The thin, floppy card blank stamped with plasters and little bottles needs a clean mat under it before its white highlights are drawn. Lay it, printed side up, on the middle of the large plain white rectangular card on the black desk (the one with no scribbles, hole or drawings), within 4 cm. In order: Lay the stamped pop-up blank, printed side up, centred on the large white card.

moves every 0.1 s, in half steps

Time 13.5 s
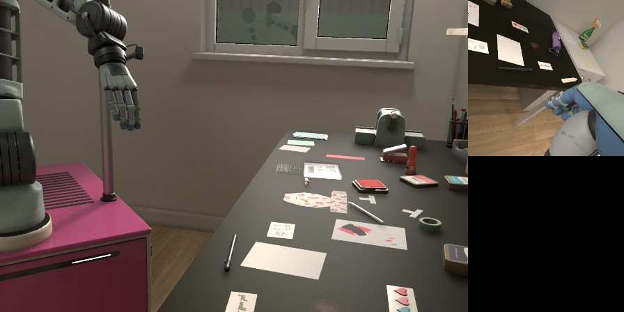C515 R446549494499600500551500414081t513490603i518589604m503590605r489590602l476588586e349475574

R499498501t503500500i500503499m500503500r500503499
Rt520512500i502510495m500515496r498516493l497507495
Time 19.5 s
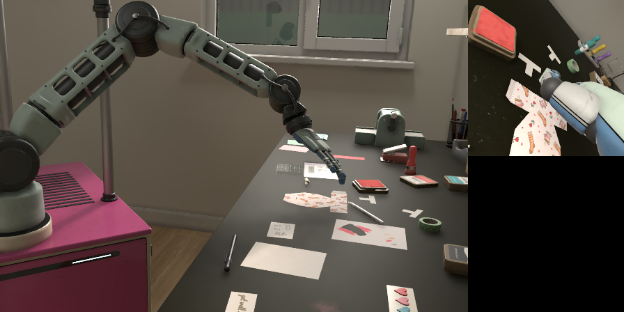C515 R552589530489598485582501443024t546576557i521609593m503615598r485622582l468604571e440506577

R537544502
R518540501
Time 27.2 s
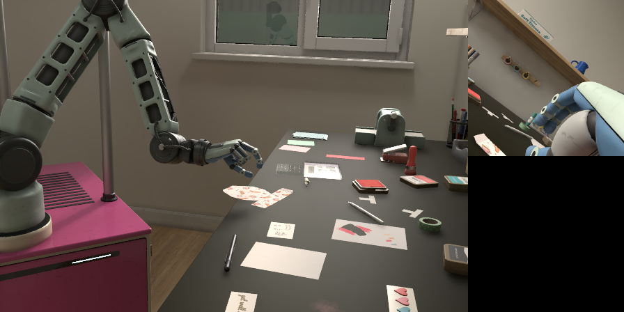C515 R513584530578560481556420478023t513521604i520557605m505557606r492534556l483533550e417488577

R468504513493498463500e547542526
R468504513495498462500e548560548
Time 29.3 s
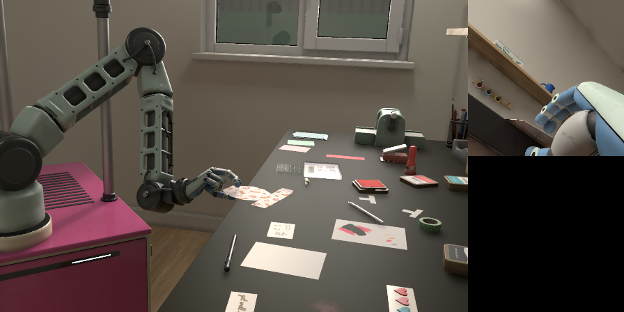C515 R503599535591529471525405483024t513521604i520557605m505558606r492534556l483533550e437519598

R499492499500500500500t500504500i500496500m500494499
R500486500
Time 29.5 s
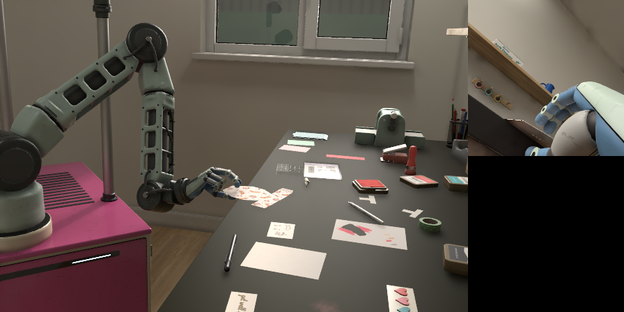C515 R503598535591529471525405483022t513521604i520557605m505555605r492534556l483533550e438517594

R501478499m500495500e480486509
R501472499t500503500i500496500m500496500e473486513
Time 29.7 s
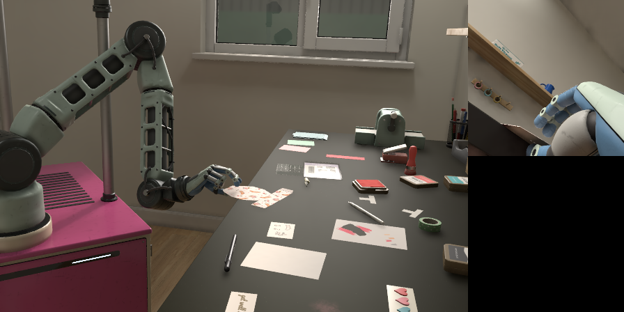C515 R503596535591529471525405483016t513524604i520554605m505552605r492534556l483533550e436515594

R501470499t500503500m500496500e472484512
R501470499i500496500m500496500e473482511
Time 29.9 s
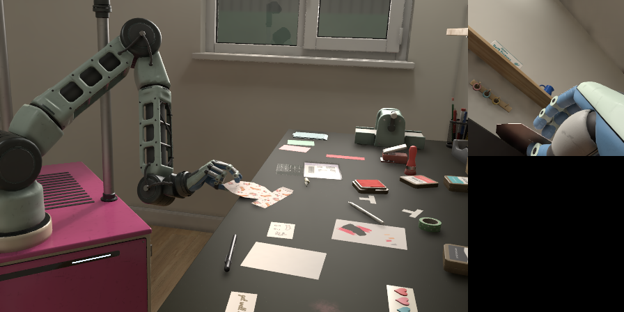C515 R503593535591530472526405483012t513526604i520552605m505549605r492534556l483533550e433514596

R503472497t500503500i500496500m500496500e479480499
R501476499t500503500i500496500m500496500e488474483
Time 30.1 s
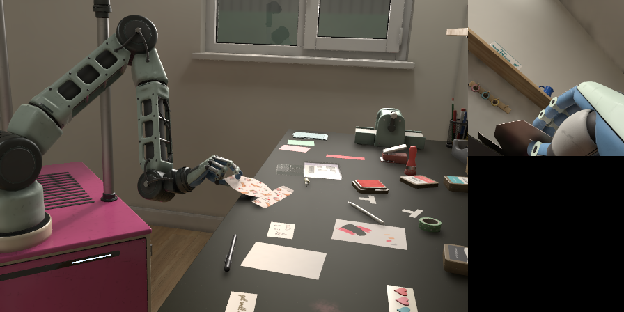C515 R504591534591530471526405483009t513527604i520549605m505547605r492534556l483533550e431512596

R500484497t500503500i500496500m500495500e494478480
R499492499t500504500i500496500
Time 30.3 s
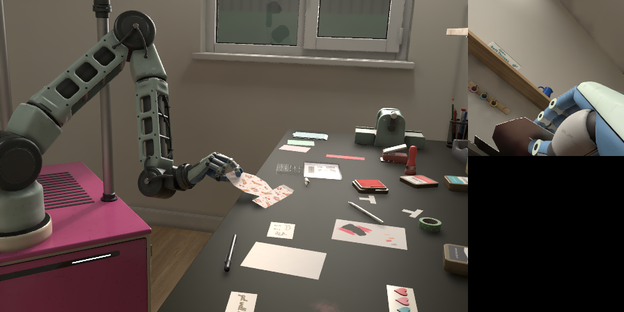C515 R504589534591530471526405483004t513529604i520547605m505544605r492534556l483533550e431509594

R499496501i500495500
Rt500504500
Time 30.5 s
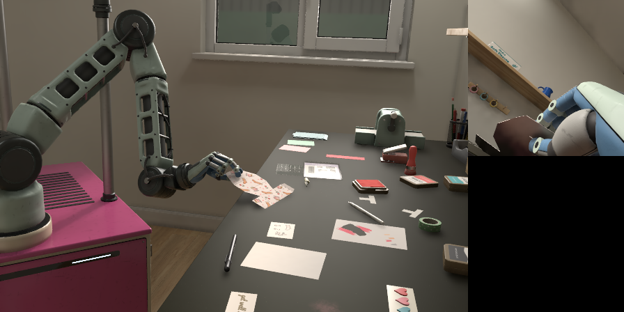C515 R504589534591530471526405483000t513531604i520545605m505543605r492534556l483533550e431509593

Rt500504500
Rt500502499m500498499
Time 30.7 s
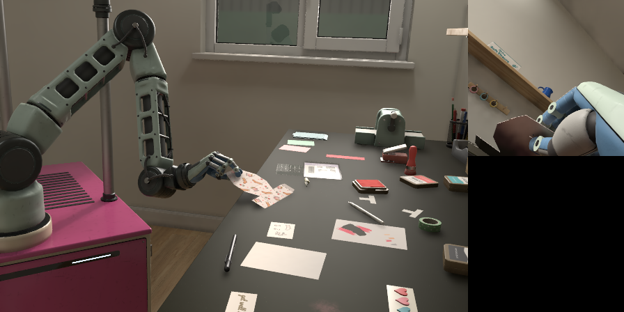C515 R504589534591529471526405483000t513532605i520543605m505543605r492534556l483533550e430509593

Rt500506498i499497499m500496498r500500498l500500499
R500488494t501510496i498495498m499494497l500500498
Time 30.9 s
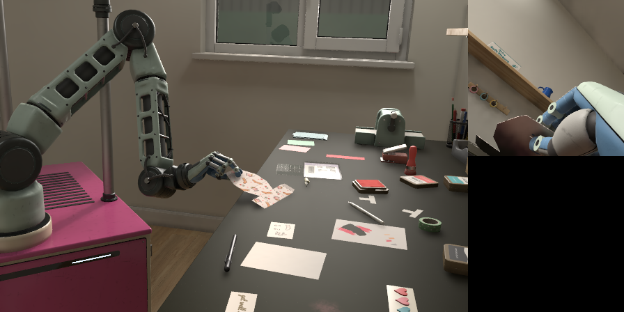C515 R504589534591529471525405483000t513532604i520543605m505542605r492534555l483533550e431509593

R501474484501500501500t501511496r500500497e495470470
R501456467501498501500t501511496i498495498m499494497l500500498e485456461
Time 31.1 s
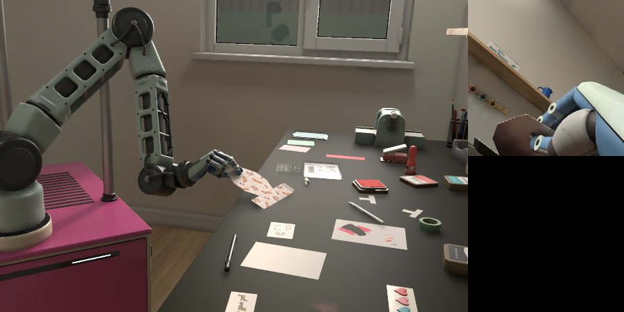C515 R504586533591530471526405483000t513533604i520542605m505541605r492534554l483533548e430506591

R503438450500496503500r500500498l500500498
R507438432500496503500r499500498e484462465
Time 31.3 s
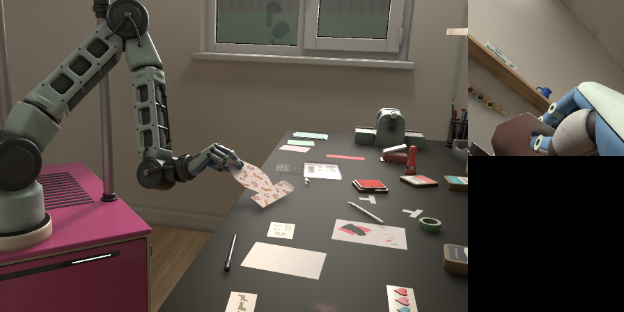C515 R505580528591531473527405483000t513533604i519542605m505541605r492534552l482533547e427501586

R509452412502496504500i499494498r499500498l500500498e505482469
R510470402502494504500e530496457
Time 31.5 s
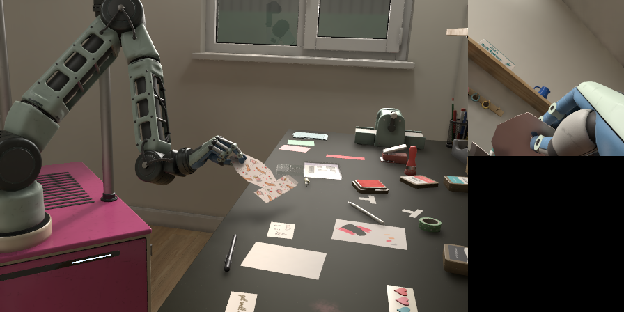C515 R506575518591532474529406483000t513533604i519542605m505541605r491534551l482533546e427498583

R510486396502494504500m500495498r500500498l500501498e550504442
R509494395502494504500e558512436
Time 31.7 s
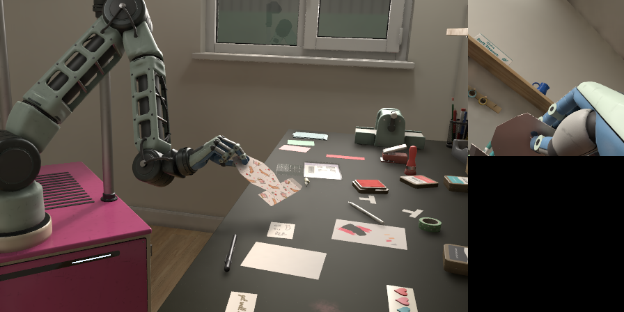C515 R507574507591534477531406483000t513533604i520542605m505541605r491534550l482533545e432499577

R510498394500494506500e558516434
R512498395500492506500r500501498l500501498e558518431
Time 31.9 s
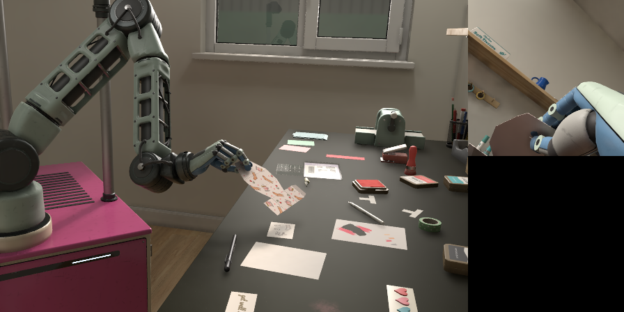C515 R509574496591536479533407484000t513533604i520542605m505541605r492534549l482534544e439500570

R512496395502492504500e555520428
R510496394502494504500e551522424
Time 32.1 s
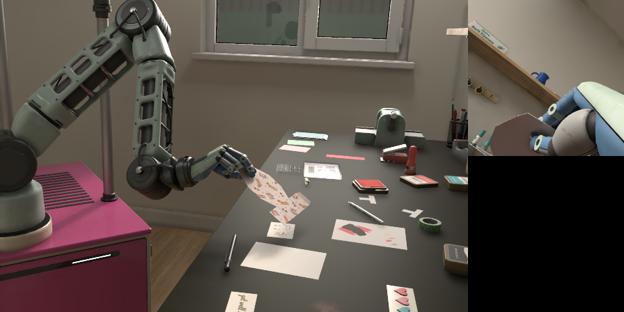C515 R510574484591538482535408484000t513533604i520542605m505541605r492535548l482535543e445502562

R510496394502494504500e546522423
R509500398502494504500e545526424
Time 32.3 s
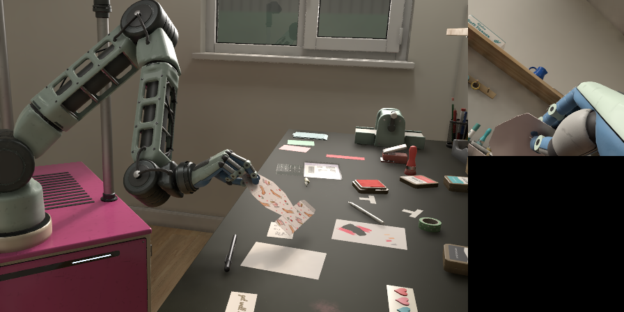C515 R511574473591540484537409484000t513533604i520542605m505541605r492535548l482535543e450505554

R509504401500494506500t500511496i499495498r500501499e542530424
R508512411500494506500e539534427
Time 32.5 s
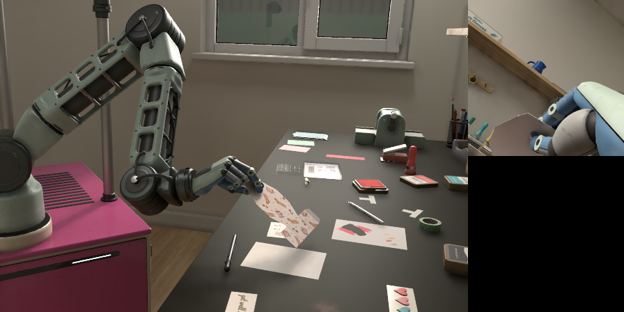C515 R512574462590542487540409485000t513533604i520542605m505541605r492535547l482535543e454508545

R508520422502494504500
R507524438502494504500
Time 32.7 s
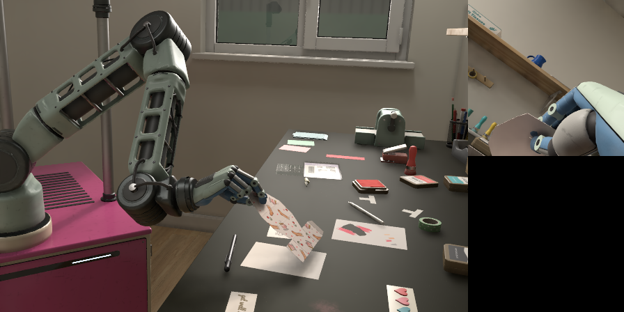C515 R513577453589543489542410485000t513533604i520542605m505541605r492536547l482535543e459512538

R505522455500496503500
R501514473
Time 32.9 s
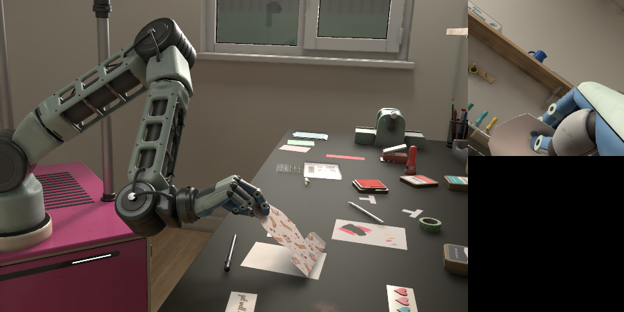C515 R514580448589544491543411486000t513533604i520542605m505541605r492536547l482535543e461516533

R498506490
R499498499500500500500
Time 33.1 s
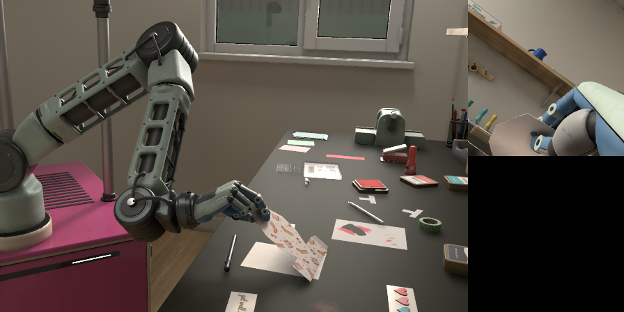C515 R514581447589545491543411486000t513533604i520542605m505541605r492536547l482535543e462517532

R499496501
hold
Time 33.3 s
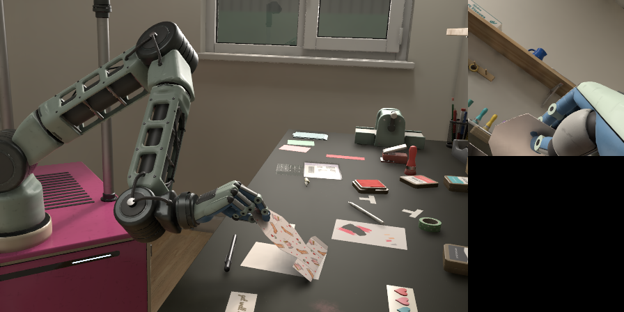C515 R514581447589545491543411486000t513533604i520542605m505541605r492536547l482535543e462517532

hold
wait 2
R499496504
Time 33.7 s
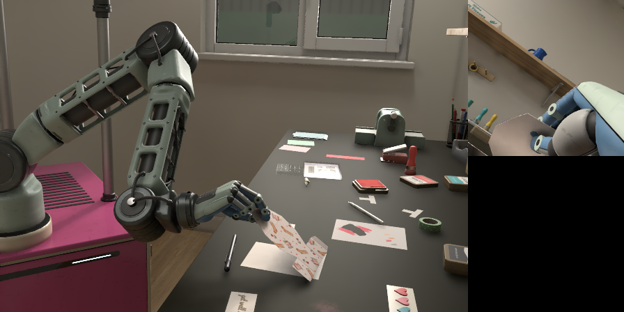C515 R514581447589545491543411486000t513533604i520542605m505541605r492536547l482535543e462517532

hold
R499496501
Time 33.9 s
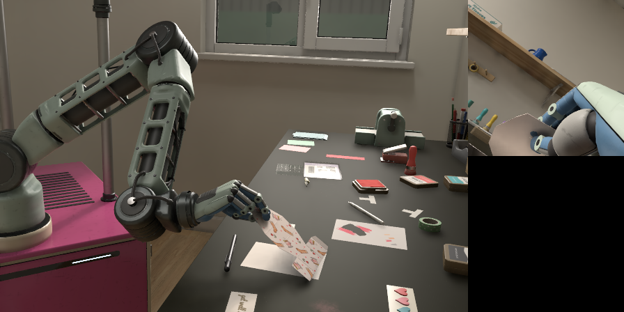C515 R514580447589545491543411486000t513533604i520542605m505541605r492536547l482535543e462517532

hold
R499498501t501507498i499497499m500496498
R499504501t500502499i500499499m500499499
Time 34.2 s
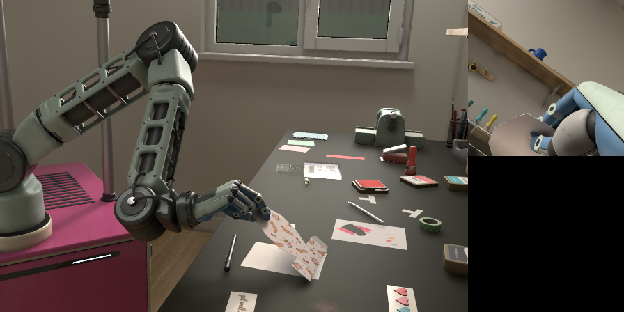C515 R514580447589545491543411486000t513533604i520542605m505541605r492536547l482535543e462517532

R499510501501500501500t500499500i500501500m500501500
R496514502503500506500t500498500i500502500m500502500
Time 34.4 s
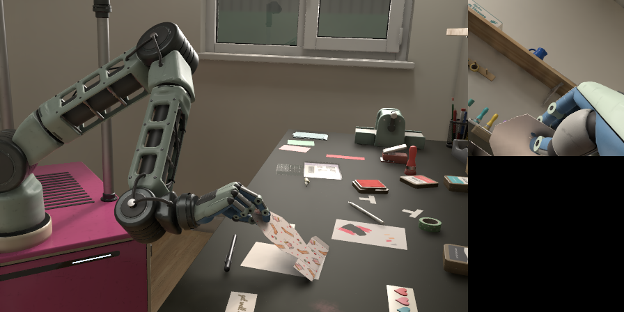C515 R514582447589545491544411486000t513531604i521542605m505542605r492536547l482535543e463517532

R492518503506500508500t500497500i500504500m500504500
R492520503507502510500t500496500i500506500m500505500
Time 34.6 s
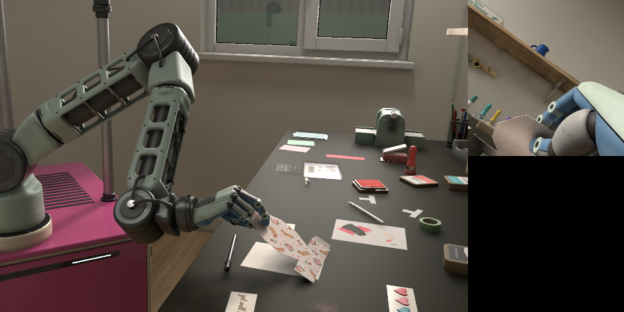C515 R514584447587548492546413484001t513530604i520544605m505543605r492536547l482535543e463518532

R493522504507502510500t500494500i500509500m500510500r500498502l500499501
R493520504507502510500t500497500r500499505l500498505
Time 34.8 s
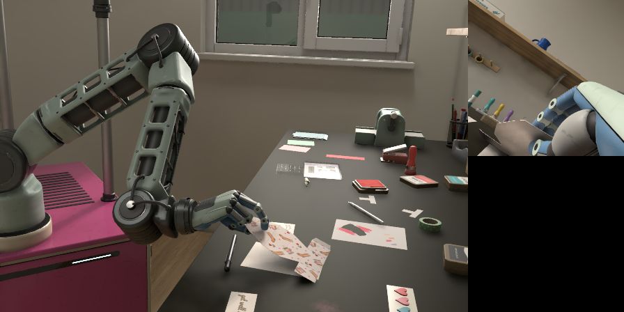C515 R513587447586551493549415481009t513527604i520549605m505548605r492535547l482535543e463518532

R490520504507502510500t500498500r500499504l500499504
R480512506504500507500
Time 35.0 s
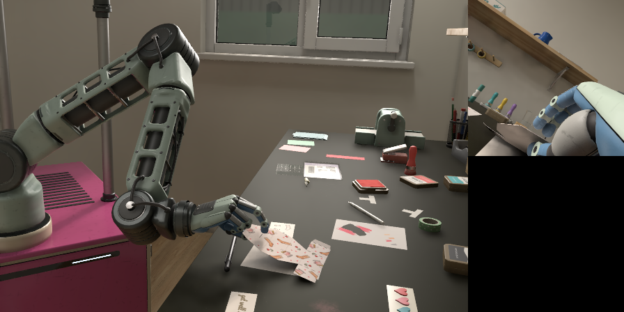C515 R512589448584555494552418478014t513526604i520552605m505553605r492534551l481533546e463518533

R472504509504500504500r500501503l501500501
R465496511l501500501
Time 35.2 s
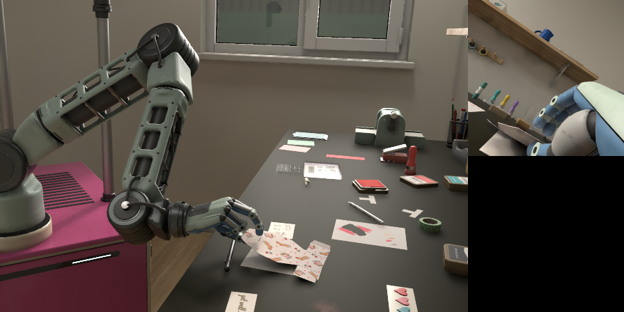C515 R509590449583556494554419477015t513525604i520553605m505553605r492534552l482533547e463517533

R461488512l500500501
R459474511r500500502l500500501
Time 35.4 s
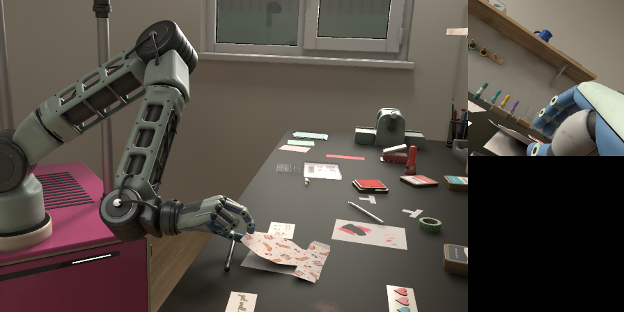C515 R505589450582556495554419476015t513525604i520553605m505553605r492535554l482533548e461516533

R459464511l500500501
R465464511r500499501l500500501
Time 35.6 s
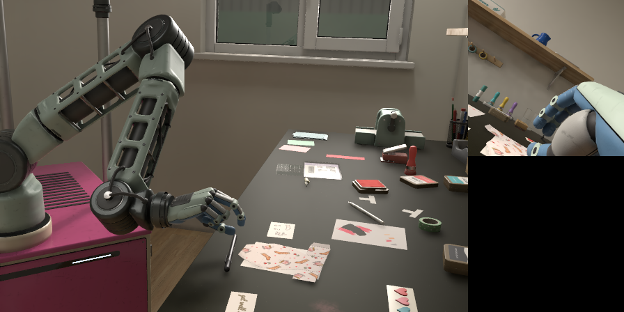C515 R501586451582556495554419476015t513525604i520553605m505553605r492535555l482533548e459512534

R473470508l500500501
R486484506r500499501
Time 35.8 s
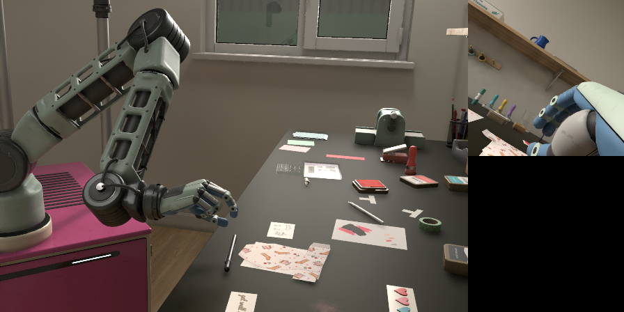C515 R498583452582556495554419476015t513525604i520553605m505553605r492534555l482533549e457509535

R494492503
Rl501500501
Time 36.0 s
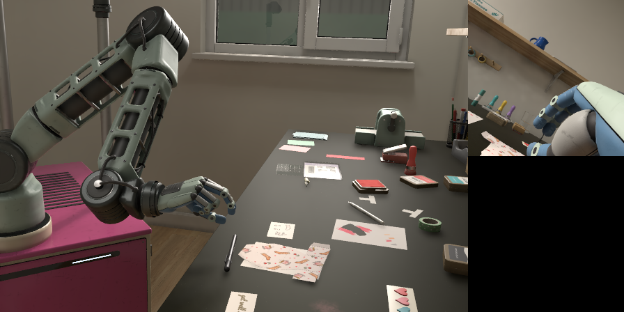C515 R498582452583556495554419476015t513525604i520553605m505553605r492534556l482533549e456509535

hold
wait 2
R499498499
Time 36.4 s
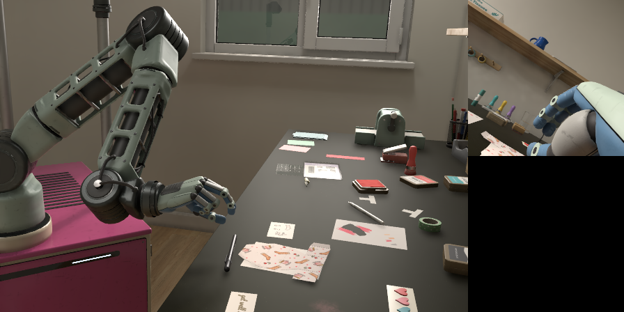C515 R497582452583556495554419476015t513525604i520553605m505553605r492534556l482533550e456509535

hold
hold
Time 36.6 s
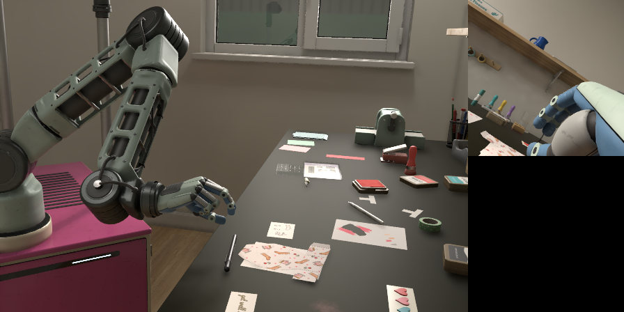C515 R497582452582556495554419476015t513525604i520553605m505553605r492534556l482533550e456509535

R497496503t500499500i500502500m500501500
R492484503t500491500i500510500m500509500
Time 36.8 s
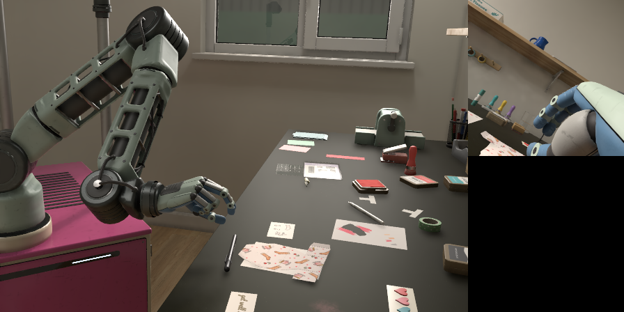C515 R497582452582556495554419476017t513525604i520554605m505554605r492534556l482533550e456509535

R483468503t500482500i500518500m500518500
R473448502t500476500i500524500m500524500
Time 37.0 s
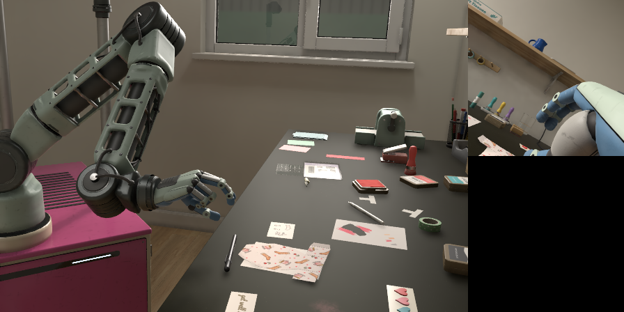C515 R495578452582556495554419476040t513514605i520566606m505566606r492534556l482533550e454506536

R469436504t500473499i499526499m500526499
R472442506t500480499i499519499m500519500
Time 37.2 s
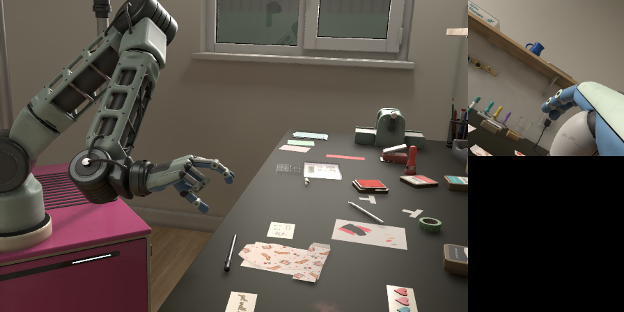C515 R492571453583556495554419476074t513496605i520584605m505583605r492534556l482533550e449501537

R477458503
R487476502m500504500
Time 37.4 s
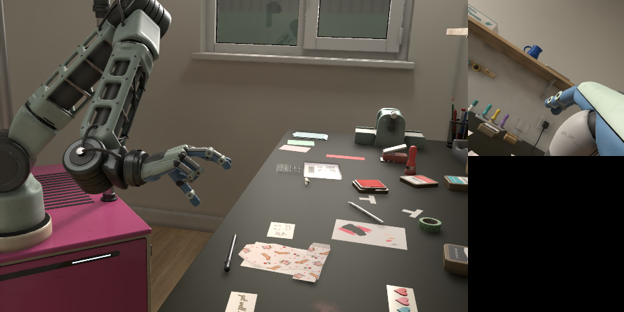C515 R490567453583556495554419476081t513490603i520588605m505589606r492534556l482533550e445497538

hold
hold
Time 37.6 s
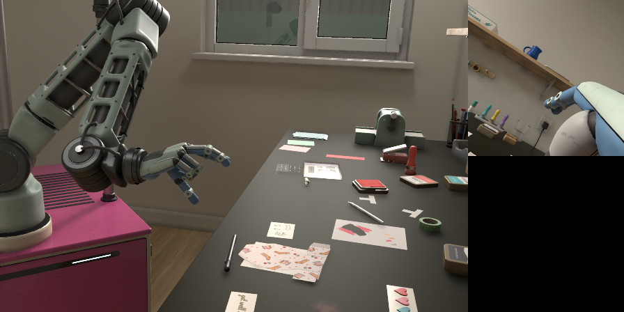C515 R490567453582556495554419476081t513490603i519588605m505589606r492534556l482533550e445496539

hold
hold
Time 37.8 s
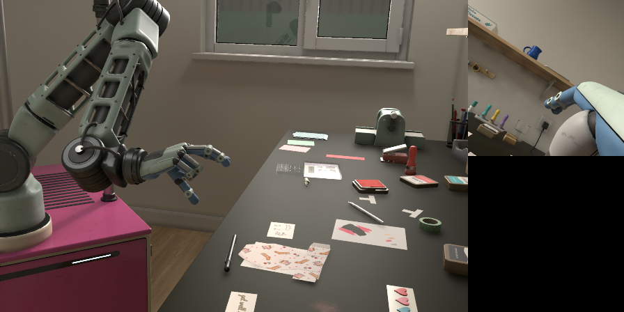C515 R490567453582556495554419476081t513490603i519588605m505590605r492534556l482533550e445497539

hold
hold
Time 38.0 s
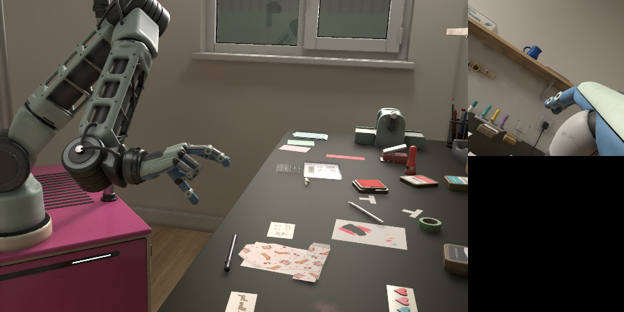C515 R490567453583556495554419476081t513490603i519588605m505590605r492534556l482533550e445497539

hold
hold
